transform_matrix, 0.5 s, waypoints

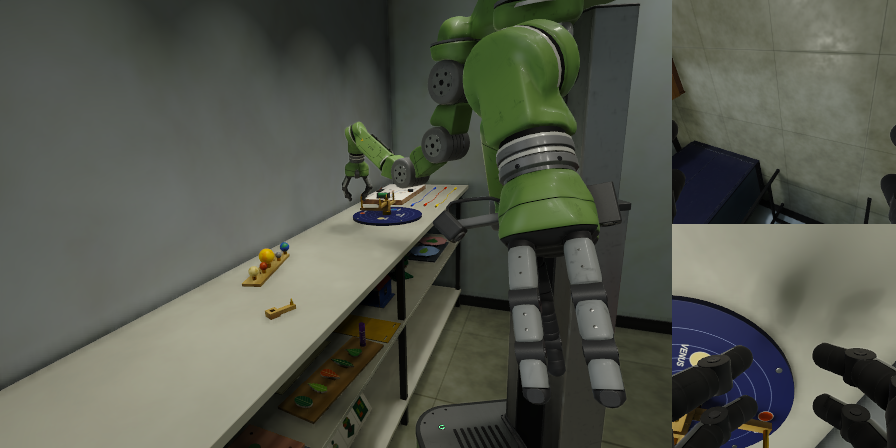R 322 -666 129, 3 -25 -97, 100 -6 5, 36, tips 18 -27 147, 18 26 147, -18 27 147, -18 -26 147. L 293 674 247, 4 50 -87, -54 -72 -44, 126, tips 18 74 147, 18 -74 147, -18 -74 147, -18 74 147. Base. Camera 470 925 437, -3 -97 -25, -100 5 -7
right matrix: 0.073 0.997 0.029 0.322 0.965 -0.064 -0.253 -0.666 -0.250 0.047 -0.967 0.129; gripper: 0.036; thumb: 0.018 -0.027 0.147; index: 0.018 0.026 0.147; middle: -0.018 0.027 0.147; ring: -0.018 -0.026 0.147
left matrix: 0.841 -0.539 0.039 0.293 -0.485 -0.720 0.496 0.674 -0.239 -0.436 -0.867 0.247; gripper: 0.126; thumb: 0.018 0.074 0.147; index: 0.018 -0.074 0.147; middle: -0.018 -0.074 0.147; ring: -0.018 0.074 0.147
base: 0.000 0.000 0.000

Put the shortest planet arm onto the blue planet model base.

right matrix: -0.394 0.891 0.223 0.474 0.790 0.453 -0.413 -0.537 -0.469 0.013 -0.883 0.122; gripper: 0.037; middle: -0.018 0.026 0.146
left matrix: 0.841 -0.540 0.039 0.293 -0.485 -0.721 0.495 0.674 -0.239 -0.435 -0.868 0.247
